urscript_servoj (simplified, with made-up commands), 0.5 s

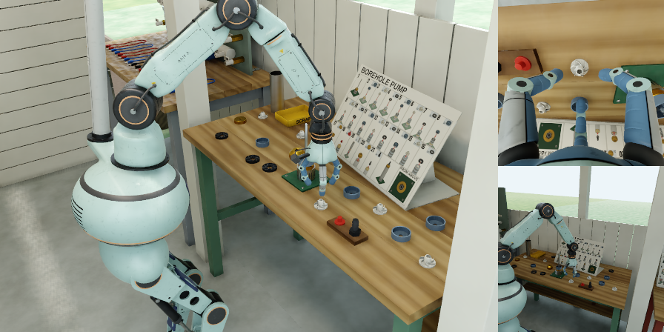R joints 32 38 104 9 32 -97, 400 -269 77, 0 0 -100, 54 84 1, 62, tips 0 -39 147, 34 20 147, -34 20 146. Torso joints 274. Base. Camera -421 -1302 880, 43 76 -49, 86 -52 -6
servoj([0.5660, 0.6547, 1.8119, 0.1502, 0.5624, -1.6870])
rq_move(143)
set_thumb([0.000, -0.039, 0.147])
set_index([0.034, 0.020, 0.147])
set_middle([-0.034, 0.020, 0.146])
set_torso([0.274])
set_base([0.000, 0.000, 0.0000])

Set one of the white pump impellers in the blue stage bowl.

servoj([0.5669, 0.6676, 1.8123, 0.1504, 0.5461, -1.6890])
rq_move(147)
set_thumb([0.000, -0.036, 0.147])
set_index([0.031, 0.018, 0.147])
set_middle([-0.032, 0.018, 0.146])
